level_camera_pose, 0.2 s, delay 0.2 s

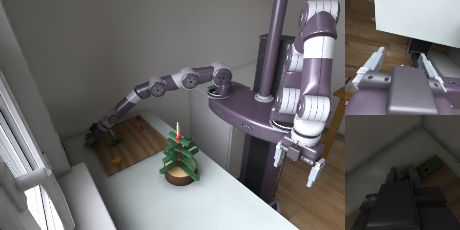R -509 719 946, -75 65 -10, -13 0 99, 35. L 342 523 486, 0 100 0, -58 0 82, 94. Base. Camera 1529, -3 52 85, 100 6 0
R373680487425565490487500599035 L585631371500600500442500582094 B500500500

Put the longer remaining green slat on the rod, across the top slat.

R379680490425565491488500599035
